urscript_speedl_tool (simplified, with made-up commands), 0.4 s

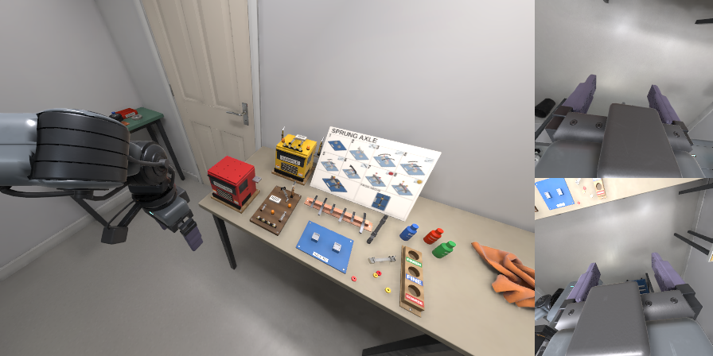R 455 45 -55, 0 100 0, 86 0 -52, 94. L -207 383 226, 0 100 0, 86 0 -52, 94. Base. Head 31 42. Camera 673, 0 67 74, 100 0 0

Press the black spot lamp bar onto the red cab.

right: speedl(in_tool([0.000, 0.000, 0.000, 0.00, 0.00, 0.00]), a=5)
right: rq_move(0)
left: speedl(in_tool([0.000, 0.000, 0.000, 0.00, 0.00, 0.00]), a=5)
left: rq_move(0)
set_base([0.055, -0.021, -0.338])
set_head([0.00, 0.00])
